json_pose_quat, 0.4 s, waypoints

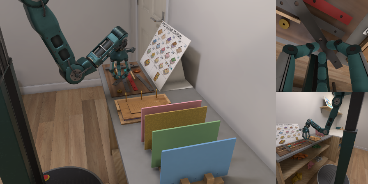R 401 187 81, 0 -1 -100, -8 -100 1, 18, tips 0 -15 150, 17 10 152, -15 9 151. Base. Camera 212 -948 630, 21 84 -49, 97 -25 0
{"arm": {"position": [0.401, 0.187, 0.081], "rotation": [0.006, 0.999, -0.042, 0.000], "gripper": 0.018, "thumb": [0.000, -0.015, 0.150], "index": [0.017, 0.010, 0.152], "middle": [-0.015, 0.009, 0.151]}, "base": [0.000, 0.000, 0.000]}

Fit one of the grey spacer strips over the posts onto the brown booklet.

{"arm": {"position": [0.440, 0.095, 0.101], "rotation": [0.011, 0.923, -0.385, 0.002], "gripper": 0.003, "index": [0.012, 0.007, 0.150], "middle": [-0.012, 0.007, 0.150]}}
